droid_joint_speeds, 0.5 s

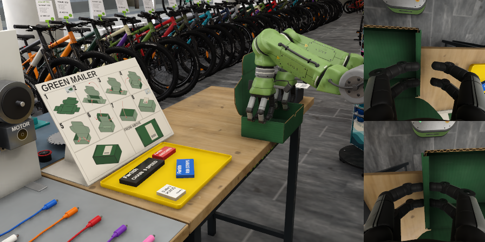R joints -12 5 36 70 124 143 46, 519 -107 882, 1 0 -100, 2 100 0, 4, tips 18 -7 130, 18 14 130, -18 14 130, -18 -7 129. L joints -12 3 44 65 113 148 40, 523 130 906, 2 12 -99, -1 99 12, 20, tips 18 20 130, 18 -16 126, -18 -16 127, -18 20 130. Torso joints 742. Base. Camera 106 1263 1341, 50 -80 -34, -85 -52 -4

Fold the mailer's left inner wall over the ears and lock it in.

[-0.02, 0.05, -0.12, 0.11, -0.04, 0.06, -0.07, 1.00, 0.002, -0.001, 0.000, -0.002, -0.001, 0.000, -0.002, 0.000, 0.000, -0.002, 0.000, -0.002, 0.01, -0.19, 0.66, -0.30, -0.38, 0.43, -0.40, 0.74, 0.000, 0.000, 0.000, 0.000, 0.000, 0.000, 0.000, 0.002, -0.001, 0.000, 0.000, 0.000, 0.008, 0.001, 0.000, 0.000]
